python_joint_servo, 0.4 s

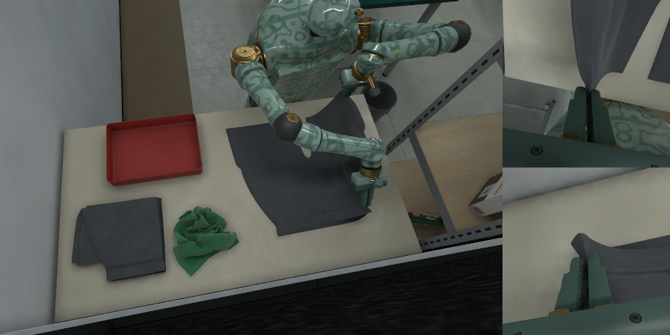R joints 116 0 -104 67 -141 86 -121, 710 14 109, 63 -10 -77, -16 -99 0, 7. L joints 142 31 -89 130 162 -103 120, 325 91 220, -6 2 -100, -16 -99 0, 4. Torso joints 173. Base. Camera 818 -529 1136, -33 18 -93, 35 94 6
right.servo_j([2.020, -0.007, -1.824, 1.172, -2.469, 1.507, -2.105])
right.gripper.move(0.007)
left.servo_j([2.484, 0.541, -1.556, 2.268, 2.825, -1.806, 2.100])
left.gripper.move(0.004)
torso.move(0.173)
base.move(0.000, 0.000, 0.000)

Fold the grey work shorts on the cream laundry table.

right.gripper.move(0.004)
left.servo_j([2.484, 0.545, -1.554, 2.268, 2.827, -1.805, 2.098])
left.gripper.move(0.000)
